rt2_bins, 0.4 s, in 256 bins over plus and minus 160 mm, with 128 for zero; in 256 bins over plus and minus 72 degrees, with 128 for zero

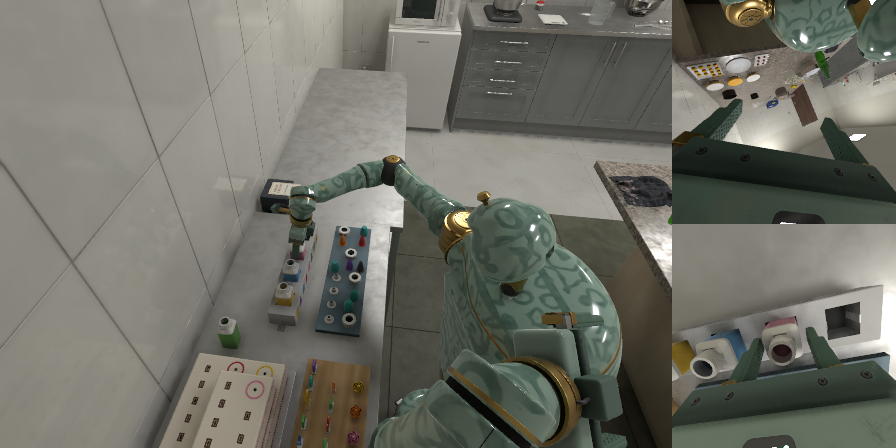R 513 -457 910, 14 -4 -99, -24 -97 0, 60. L 182 264 1436, -84 -25 -48, -5 -84 54, 110. Base. Camera 483 421 1846, -8 -72 -69, -99 11 0

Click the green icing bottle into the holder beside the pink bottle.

0 128 129 164 128 128 128 117 128 128 128 128 128 128 0 128 128 128
